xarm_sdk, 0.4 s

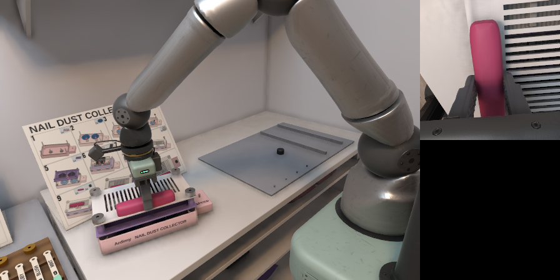R 425 354 108, 0 0 -100, 96 -29 0, 31. Base. Camera -107 587 492, 71 -59 -39, -66 -75 -5
arm.set_servo_cartesian([425.3, 353.7, 108.4, 179.8, -0.3, 72.9])
arm.set_gripper_position(239)
base.move(0.0, 0.0, 0.0)

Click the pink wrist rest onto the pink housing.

arm.set_servo_cartesian([425.3, 353.6, 109.4, 179.8, -0.3, 72.9])
arm.set_gripper_position(332)
base.move(0.0, 0.2, 0.0)
